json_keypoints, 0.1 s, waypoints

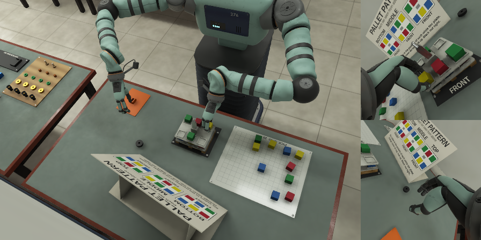R 560 -249 149, -5 14 -99, 94 33 0, 38, tips 12 13 105, 18 64 105, 3 64 105. L 481 68 77, 1 2 -100, -100 -3 -1, 24, tips 12 -21 104, 18 -58 105, 4 -59 105. Base. Camera 1024 313 1008, -46 -32 -83, -43 89 -11
{"right": {"points": [565.7, -266.0, 267.6, 532.4, -259.0, 148.9, 587.5, -239.7, 149.0], "thumb": [12.5, 13.4, 104.7], "index": [17.6, 64.4, 105.4], "middle": [3.0, 64.5, 105.2]}, "left": {"points": [479.8, 64.7, 196.8, 458.9, 67.0, 76.6, 503.3, 68.1, 77.1], "thumb": [12.4, -21.3, 104.3], "index": [17.9, -58.1, 105.3], "middle": [3.8, -58.5, 105.2]}, "base": [0.0, 0.0, 0.000]}

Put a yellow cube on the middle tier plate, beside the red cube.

{"right": {"points": [565.4, -266.9, 267.5, 532.3, -258.9, 148.7, 587.6, -239.5, 149.1], "thumb": [12.6, 13.5, 104.7], "index": [18.6, 64.0, 105.4]}, "left": {"points": [480.2, 69.1, 210.7, 452.4, 71.2, 90.4, 510.7, 72.7, 91.1], "thumb": [12.4, -13.3, 104.3], "index": [17.9, -65.1, 105.3], "middle": [3.8, -64.5, 105.2]}, "base": [-0.2, 0.9, -0.001]}
